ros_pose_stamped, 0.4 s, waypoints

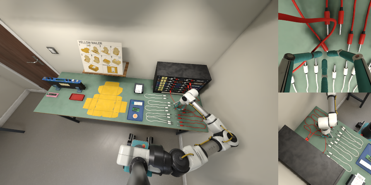R 525 -349 866, -5 13 -99, -89 44 10, 15, tips 0 -14 200, 12 7 199, -12 6 199. Base. Camera 75 1 1862, 50 9 -86, 16 -99 -1
pose: {position: {x: 0.5250, y: -0.3491, z: 0.8659}, orientation: {x: -0.526, y: 0.847, z: 0.070, w: 0.014}}
gripper: {position: 0.0149}
thumb: {thumb_x: 0.0000, thumb_y: -0.0140, thumb_z: 0.1999}
index: {index_x: 0.0122, index_y: 0.0067, index_z: 0.1994}
middle: {middle_x: -0.0120, middle_y: 0.0065, middle_z: 0.1990}
base: {forward: 0.0000, left: 0.0000, turn_left: 0.000}

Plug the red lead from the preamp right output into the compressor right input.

pose: {position: {x: 0.5425, y: -0.3768, z: 0.8512}, orientation: {x: -0.526, y: 0.847, z: 0.071, w: 0.013}}
gripper: {position: 0.0153}
index: {index_x: 0.0124, index_y: 0.0068, index_z: 0.1994}
middle: {middle_x: -0.0117, middle_y: 0.0068, middle_z: 0.1990}
